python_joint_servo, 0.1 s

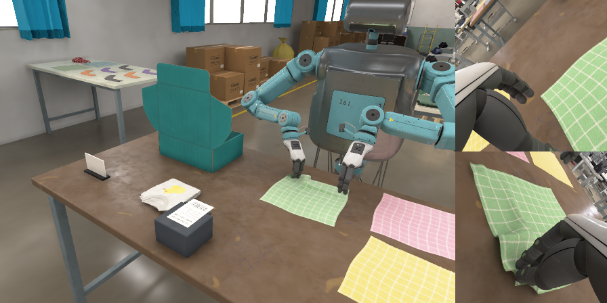R joints 27 48 -55 129 27 -61 27, 370 -126 816, 2 1 -100, 76 65 2, 0, tips 16 39 125, 24 51 126, 5 48 126. L joints 71 31 -81 117 31 -91 81, 478 82 902, 0 0 -100, -100 0 0, 80, tips 15 0 124, 21 -94 125, 4 -94 125. Torso joints 300. Base. Camera 1413 230 1395, -76 -50 -42, -56 83 3
right.servo_j([0.479, 0.841, -0.954, 2.258, 0.471, -1.072, 0.474])
right.gripper.move(0.000)
right.move_thumb(0.016, 0.039, 0.125)
right.move_index(0.024, 0.051, 0.126)
right.move_middle(0.005, 0.048, 0.126)
left.servo_j([1.238, 0.534, -1.410, 2.037, 0.538, -1.580, 1.417])
left.gripper.move(0.080)
left.move_thumb(0.015, 0.000, 0.124)
left.move_index(0.021, -0.094, 0.125)
left.move_middle(0.004, -0.094, 0.125)
torso.move(0.300)
base.move(0.000, 0.000, 0.000)

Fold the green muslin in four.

right.servo_j([0.465, 0.869, -0.948, 2.264, 0.477, -1.048, 0.471])
right.move_thumb(0.015, 0.036, 0.123)
right.move_index(0.022, 0.059, 0.126)
right.move_middle(0.004, 0.061, 0.126)
left.servo_j([1.238, 0.535, -1.410, 2.036, 0.539, -1.579, 1.416])
left.move_thumb(0.015, 0.001, 0.125)
left.move_middle(0.004, -0.095, 0.126)
